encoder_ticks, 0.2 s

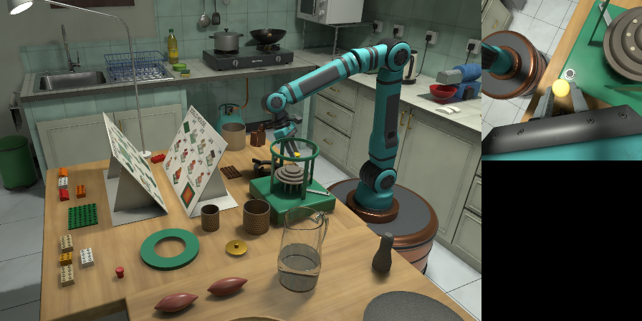R joints 20 1 110 21 88 45, 576 -105 122, -17 44 -88, 93 35 0, 31. Base. Camera 1623 792 811, -57 -67 -47, -76 65 1
2277,2060,3295,2283,3054,2560,31,0,0,2048

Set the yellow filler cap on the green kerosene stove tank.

2258,2061,3302,2289,3041,2573,27,0,0,2048
